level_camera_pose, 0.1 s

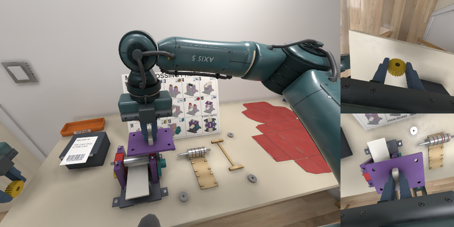R -54 244 244, 0 100 -1, 98 0 19, 11. L -422 355 159, 0 100 1, -19 -1 98, 37. Base. Head -8 35. Camera 1306, 0 57 82, 100 0 0
R486561311500600499598500519011 L395589290500600501481499598037 B500500500 E500500

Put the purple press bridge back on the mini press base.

R477563309499600499598501519000 L394589290500600501481499598000
